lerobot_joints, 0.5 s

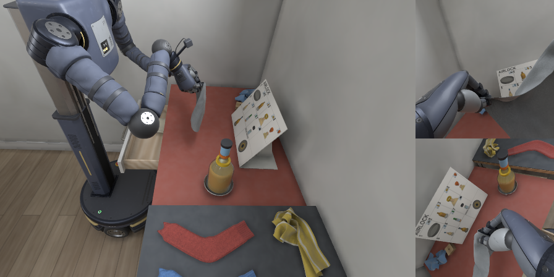R joints 54 22 -66 125 24 -105 172, 495 0 1094, 54 64 -54, 32 -75 -57, 0, tips 15 43 124, 22 51 126, 4 48 126, -13 47 121, -27 49 109. L joints -6 41 -41 128 -57 -60 102, 470 190 1005, 76 -11 -64, -63 -34 -70, 0, tips 15 -40 125, 21 -51 126, 4 -50 126, -13 -47 122, -28 -49 109. Torso joints 809. Base. Camera 492 -847 1572, 5 73 -69, 100 1 8
{"right_j1.pos": 53.5, "right_j2.pos": 21.9, "right_j3.pos": -66.3, "right_j4.pos": 124.8, "right_j5.pos": 24.3, "right_j6.pos": -105.4, "right_j7.pos": 172.3, "right_grip.pos": 0, "right_thumb_x.pos": 14.8, "right_thumb_y.pos": 42.9, "right_thumb_z.pos": 124.4, "right_index_x.pos": 22.3, "right_index_y.pos": 51.2, "right_index_z.pos": 126.0, "right_middle_x.pos": 3.9, "right_middle_y.pos": 47.5, "right_middle_z.pos": 125.6, "right_ring_x.pos": -12.8, "right_ring_y.pos": 47.1, "right_ring_z.pos": 121.4, "right_little_x.pos": -27.2, "right_little_y.pos": 48.7, "right_little_z.pos": 108.8, "left_j1.pos": -6.2, "left_j2.pos": 40.7, "left_j3.pos": -40.8, "left_j4.pos": 127.8, "left_j5.pos": -57.0, "left_j6.pos": -59.8, "left_j7.pos": 102.2, "left_grip.pos": 0, "left_thumb_x.pos": 15.2, "left_thumb_y.pos": -40.3, "left_thumb_z.pos": 125.2, "left_index_x.pos": 20.6, "left_index_y.pos": -50.9, "left_index_z.pos": 125.8, "left_middle_x.pos": 3.9, "left_middle_y.pos": -49.8, "left_middle_z.pos": 126.3, "left_ring_x.pos": -12.9, "left_ring_y.pos": -47.3, "left_ring_z.pos": 121.7, "left_little_x.pos": -27.7, "left_little_y.pos": -49.0, "left_little_z.pos": 109.4, "t1.pos": 808.6, "forward.pos": 0.0, "left.pos": 0.0, "turn_left.pos": 0.0}

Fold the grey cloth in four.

{"right_j1.pos": 43.1, "right_j2.pos": 19.0, "right_j3.pos": -56.1, "right_j4.pos": 125.7, "right_j5.pos": 22.4, "right_j6.pos": -106.7, "right_j7.pos": 172.7, "right_grip.pos": 0, "right_thumb_x.pos": 16.5, "right_thumb_y.pos": 58.0, "right_thumb_z.pos": 118.8, "right_index_x.pos": 19.5, "right_index_y.pos": 39.1, "right_index_z.pos": 121.5, "right_middle_x.pos": 4.5, "right_middle_y.pos": 43.6, "right_middle_z.pos": 123.6, "right_ring_x.pos": -12.8, "right_ring_y.pos": 47.1, "right_ring_z.pos": 121.4, "right_little_x.pos": -27.1, "right_little_y.pos": 48.7, "right_little_z.pos": 108.8, "left_j1.pos": -6.7, "left_j2.pos": 46.3, "left_j3.pos": -40.9, "left_j4.pos": 132.6, "left_j5.pos": -54.8, "left_j6.pos": -61.0, "left_j7.pos": 94.8, "left_grip.pos": 0, "left_thumb_x.pos": 16.3, "left_thumb_y.pos": -57.8, "left_thumb_z.pos": 118.8, "left_index_x.pos": 19.8, "left_index_y.pos": -39.8, "left_index_z.pos": 122.0, "left_middle_x.pos": 4.5, "left_middle_y.pos": -43.3, "left_middle_z.pos": 122.9, "left_ring_x.pos": -12.9, "left_ring_y.pos": -47.2, "left_ring_z.pos": 121.7, "left_little_x.pos": -27.6, "left_little_y.pos": -49.0, "left_little_z.pos": 109.4, "t1.pos": 809.1, "forward.pos": 0.2, "left.pos": 0.0, "turn_left.pos": 0.0}
